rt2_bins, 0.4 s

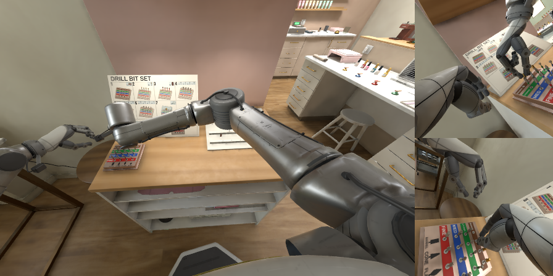R 644 246 54, 5 4 -100, 82 57 6, 0, tips 17 42 135, 18 60 135, 7 47 74, -11 44 66. L 669 382 76, 47 -33 -82, -67 47 -57, 15, tips 16 -35 134, 24 -66 136, 6 -66 135, -11 -67 131. Base. Head -14 45. Camera 134 -16 517, 68 -17 -71, -24 -97 0

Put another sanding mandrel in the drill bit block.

0 128 128 127 128 128 128 255 128 128 128 128 128 128 128 128 128 128 128 128 128 128 128 128 128 128 220 128 128 128 128 128 128 128 128 128 128 128 128 128 128 128 128 128
